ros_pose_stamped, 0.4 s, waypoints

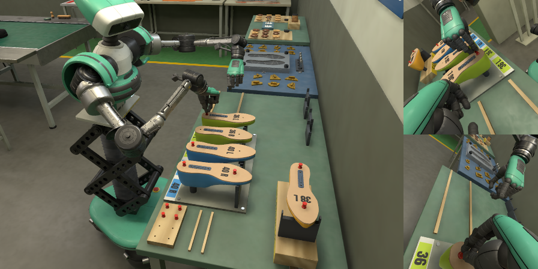R 448 -2 156, 2 3 -100, 35 94 3, 0, tips 15 42 124, 23 49 125, 6 49 125, -10 40 60, -21 40 54. L 527 196 168, -1 0 -100, 1 100 0, 13, tips 17 -27 107, 17 -66 108, 6 -43 74, -10 -40 66, -22 -39 59. Base. Camera 700 -1124 802, -20 80 -56, 97 22 -3
right_pose: {position: {x: 0.4481, y: -0.0022, z: 0.1559}, orientation: {x: 0.177, y: 0.984, z: 0.016, w: 0.009}}
right_gripper: {position: 0.0000}
right_thumb: {thumb_x: 0.0145, thumb_y: 0.0423, thumb_z: 0.1243}
right_index: {index_x: 0.0232, index_y: 0.0494, index_z: 0.1247}
right_middle: {middle_x: 0.0058, middle_y: 0.0494, middle_z: 0.1251}
right_ring: {ring_x: -0.0095, ring_y: 0.0400, ring_z: 0.0597}
right_little: {little_x: -0.0209, little_y: 0.0396, little_z: 0.0542}
left_pose: {position: {x: 0.5269, y: 0.1965, z: 0.1682}, orientation: {x: -0.007, y: -1.000, z: -0.002, w: 0.003}}
left_gripper: {position: 0.0128}
left_thumb: {thumb_x: 0.0170, thumb_y: -0.0271, thumb_z: 0.1065}
left_index: {index_x: 0.0173, index_y: -0.0665, index_z: 0.1079}
left_middle: {middle_x: 0.0060, middle_y: -0.0433, middle_z: 0.0739}
left_ring: {ring_x: -0.0097, ring_y: -0.0403, ring_z: 0.0659}
left_little: {little_x: -0.0215, little_y: -0.0388, little_z: 0.0593}
base: {forward: 0.0000, left: 0.0000, turn_left: 0.000}

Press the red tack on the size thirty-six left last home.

right_pose: {position: {x: 0.4496, y: -0.0018, z: 0.1512}, orientation: {x: 0.176, y: 0.984, z: 0.016, w: 0.009}}
right_thumb: {thumb_x: 0.0165, thumb_y: 0.0535, thumb_z: 0.1205}
right_index: {index_x: 0.0221, index_y: 0.0456, index_z: 0.1231}
right_middle: {middle_x: 0.0055, middle_y: 0.0446, middle_z: 0.1227}
right_ring: {ring_x: -0.0100, ring_y: 0.0413, ring_z: 0.0570}
right_little: {little_x: -0.0209, little_y: 0.0406, little_z: 0.0522}
left_pose: {position: {x: 0.5290, y: 0.1965, z: 0.1689}, orientation: {x: -0.007, y: -1.000, z: -0.002, w: 0.004}}
left_gripper: {position: 0.0127}
left_thumb: {thumb_x: 0.0169, thumb_y: -0.0270, thumb_z: 0.1065}
left_index: {index_x: 0.0171, index_y: -0.0663, index_z: 0.1078}
left_middle: {middle_x: 0.0057, middle_y: -0.0432, middle_z: 0.0744}
left_ring: {ring_x: -0.0098, ring_y: -0.0400, ring_z: 0.0662}
left_little: {little_x: -0.0207, little_y: -0.0395, little_z: 0.0593}
base: {forward: 0.0003, left: -0.0001, turn_left: 0.000}
